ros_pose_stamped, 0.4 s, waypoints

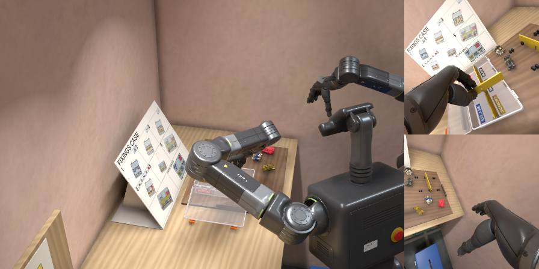R 501 -182 275, 0 0 -100, 100 0 0, 96, tips 15 -12 123, 21 106 124, 4 106 125, -13 107 122, -28 104 102. L 507 179 97, 4 5 -100, -62 -78 -7, 0, tips 15 -39 124, 24 -53 125, 6 -54 125, -10 -43 56, -22 -42 51. Camera -765 920 1221, 75 -36 -55, -44 -90 -1
right_pose: {position: {x: 0.5015, y: -0.1818, z: 0.2754}, orientation: {x: -0.707, y: -0.707, z: 0.000, w: 0.001}}
right_gripper: {position: 0.0960}
right_thumb: {thumb_x: 0.0150, thumb_y: -0.0120, thumb_z: 0.1231}
right_index: {index_x: 0.0211, index_y: 0.1056, index_z: 0.1242}
right_middle: {middle_x: 0.0040, middle_y: 0.1063, middle_z: 0.1253}
right_ring: {ring_x: -0.0125, ring_y: 0.1067, ring_z: 0.1216}
right_little: {little_x: -0.0281, little_y: 0.1044, little_z: 0.1022}
left_pose: {position: {x: 0.5066, y: 0.1787, z: 0.0970}, orientation: {x: -0.943, y: 0.331, z: -0.009, w: 0.032}}
left_gripper: {position: 0.0000}
left_thumb: {thumb_x: 0.0148, thumb_y: -0.0391, thumb_z: 0.1237}
left_index: {index_x: 0.0238, index_y: -0.0533, index_z: 0.1254}
left_middle: {middle_x: 0.0063, middle_y: -0.0536, middle_z: 0.1248}
left_ring: {ring_x: -0.0101, ring_y: -0.0425, ring_z: 0.0558}
left_little: {little_x: -0.0218, little_y: -0.0418, little_z: 0.0505}

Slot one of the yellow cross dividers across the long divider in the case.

right_pose: {position: {x: 0.5015, y: -0.1814, z: 0.2751}, orientation: {x: -0.707, y: -0.707, z: 0.001, w: 0.001}}
left_pose: {position: {x: 0.5021, y: 0.1826, z: 0.0900}, orientation: {x: -0.943, y: 0.331, z: -0.008, w: 0.028}}
left_thumb: {thumb_x: 0.0157, thumb_y: -0.0454, thumb_z: 0.1217}
left_index: {index_x: 0.0231, index_y: -0.0499, index_z: 0.1241}
left_middle: {middle_x: 0.0060, middle_y: -0.0505, middle_z: 0.1235}
left_ring: {ring_x: -0.0102, ring_y: -0.0427, ring_z: 0.0556}
left_little: {little_x: -0.0213, little_y: -0.0414, little_z: 0.0514}
